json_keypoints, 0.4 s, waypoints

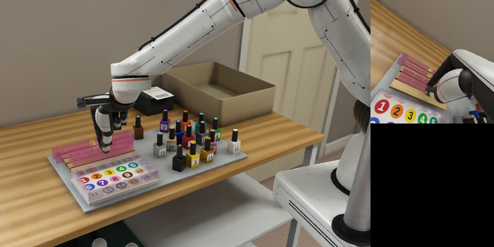R 474 553 70, 9 2 -100, 99 12 9, 0, tips 21 56 177, 23 76 179, 9 62 105, -14 57 93, -31 55 84. Camera -487 717 593, 83 -35 -43, -37 -93 4
{"arm": {"points": [463.3, 550.6, 189.4, 463.8, 552.1, 69.0, 483.6, 554.5, 70.8], "thumb": [21.2, 55.9, 176.9], "index": [23.2, 75.9, 178.6], "middle": [8.7, 62.2, 104.8], "ring": [-14.0, 57.3, 93.2], "little": [-30.5, 55.4, 84.2]}}

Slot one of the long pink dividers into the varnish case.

{"arm": {"points": [463.6, 550.5, 202.9, 463.8, 551.7, 82.5, 483.9, 554.2, 84.3], "thumb": [23.2, 72.9, 170.3], "index": [26.3, 59.3, 172.1], "middle": [8.7, 61.5, 96.3], "ring": [-13.9, 57.2, 86.0], "little": [-29.0, 56.7, 77.5]}}
